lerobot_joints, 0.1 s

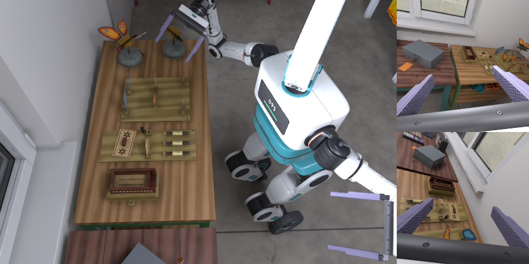R joints 21 53 49 122 -80 101 -30, 393 -370 354, 76 52 -39, 65 -65 40, 128. L joints 107 125 -52 102 -34 97 -10, 221 453 414, 70 -58 -42, -46 -81 35, 128. Torso joints 255. Base. Camera 684 591 1317, -21 -50 -84, -93 37 2
{"right_j1.pos": 21.3, "right_j2.pos": 53.3, "right_j3.pos": 49.2, "right_j4.pos": 122.2, "right_j5.pos": -80.4, "right_j6.pos": 101.1, "right_j7.pos": -30.3, "right_grip.pos": 100, "left_j1.pos": 107.5, "left_j2.pos": 124.7, "left_j3.pos": -51.5, "left_j4.pos": 102.2, "left_j5.pos": -33.7, "left_j6.pos": 96.9, "left_j7.pos": -10.0, "left_grip.pos": 100, "t1.pos": 254.7, "forward.pos": 0.0, "left.pos": 0.0, "turn_left.pos": 0.0}

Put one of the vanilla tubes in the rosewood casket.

{"right_j1.pos": 18.1, "right_j2.pos": 54.3, "right_j3.pos": 49.1, "right_j4.pos": 123.2, "right_j5.pos": -81.5, "right_j6.pos": 97.8, "right_j7.pos": -28.7, "right_grip.pos": 69, "left_j1.pos": 107.0, "left_j2.pos": 123.3, "left_j3.pos": -53.3, "left_j4.pos": 106.9, "left_j5.pos": -35.9, "left_j6.pos": 91.1, "left_j7.pos": -8.8, "left_grip.pos": 69, "t1.pos": 255.2, "forward.pos": 0.0, "left.pos": 0.0, "turn_left.pos": 0.0}
